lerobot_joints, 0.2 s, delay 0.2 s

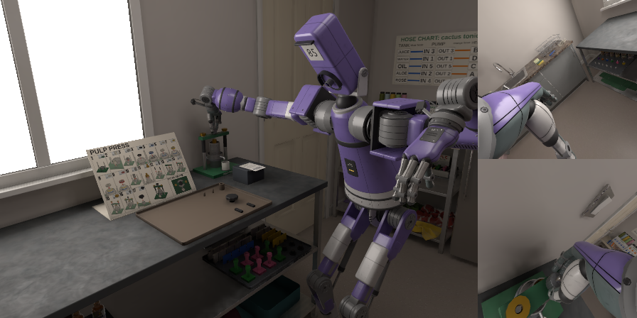R joints 62 86 -15 52 36 -103 85, 251 -788 233, 1 0 -100, -68 -73 0, 31, tips 14 24 124, 24 70 125, 7 69 125, -10 41 61. L joints 114 113 -60 122 96 -78 17, 330 452 321, 0 0 -100, -100 -9 0, 96, tips 15 12 123, 21 -106 124, 4 -106 125, -13 -107 122. Torso joints 431. Base. Camera 980 881 611, -45 -85 -29, -88 47 -3
{"right_j1.pos": 61.8, "right_j2.pos": 85.6, "right_j3.pos": -14.9, "right_j4.pos": 51.6, "right_j5.pos": 35.8, "right_j6.pos": -103.5, "right_j7.pos": 85.3, "right_grip.pos": 32, "right_thumb_x.pos": 13.5, "right_thumb_y.pos": 23.8, "right_thumb_z.pos": 124.4, "right_index_x.pos": 24.3, "right_index_y.pos": 69.8, "right_index_z.pos": 125.3, "right_middle_x.pos": 6.8, "right_middle_y.pos": 69.0, "right_middle_z.pos": 125.2, "right_ring_x.pos": -9.8, "right_ring_y.pos": 40.6, "right_ring_z.pos": 60.6, "left_j1.pos": 114.4, "left_j2.pos": 113.4, "left_j3.pos": -59.6, "left_j4.pos": 122.4, "left_j5.pos": 96.4, "left_j6.pos": -78.4, "left_j7.pos": 16.5, "left_grip.pos": 100, "left_thumb_x.pos": 15.1, "left_thumb_y.pos": 12.0, "left_thumb_z.pos": 123.1, "left_index_x.pos": 21.1, "left_index_y.pos": -105.7, "left_index_z.pos": 124.2, "left_middle_x.pos": 4.0, "left_middle_y.pos": -106.2, "left_middle_z.pos": 125.3, "left_ring_x.pos": -12.5, "left_ring_y.pos": -106.9, "left_ring_z.pos": 121.5, "t1.pos": 431.3, "forward.pos": 0.0, "left.pos": 0.0, "turn_left.pos": 0.0}

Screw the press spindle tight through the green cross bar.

{"right_j1.pos": 54.9, "right_j2.pos": 103.5, "right_j3.pos": -38.9, "right_j4.pos": 63.7, "right_j5.pos": 67.9, "right_j6.pos": -82.1, "right_j7.pos": 84.6, "right_grip.pos": 32, "right_thumb_x.pos": 14.3, "right_thumb_y.pos": 24.7, "right_thumb_z.pos": 124.4, "right_index_x.pos": 24.2, "right_index_y.pos": 69.6, "right_index_z.pos": 124.9, "right_middle_x.pos": 6.6, "right_middle_y.pos": 70.5, "right_middle_z.pos": 124.4, "right_ring_x.pos": -9.8, "right_ring_y.pos": 40.6, "right_ring_z.pos": 60.1, "left_j1.pos": 114.3, "left_j2.pos": 113.4, "left_j3.pos": -59.7, "left_j4.pos": 122.5, "left_j5.pos": 96.3, "left_j6.pos": -78.4, "left_j7.pos": 16.6, "left_grip.pos": 100, "left_thumb_x.pos": 15.1, "left_thumb_y.pos": 12.0, "left_thumb_z.pos": 123.1, "left_index_x.pos": 21.1, "left_index_y.pos": -105.7, "left_index_z.pos": 124.2, "left_middle_x.pos": 4.0, "left_middle_y.pos": -106.2, "left_middle_z.pos": 125.3, "left_ring_x.pos": -12.5, "left_ring_y.pos": -106.9, "left_ring_z.pos": 121.5, "t1.pos": 431.8, "forward.pos": 0.1, "left.pos": -0.1, "turn_left.pos": 0.0}
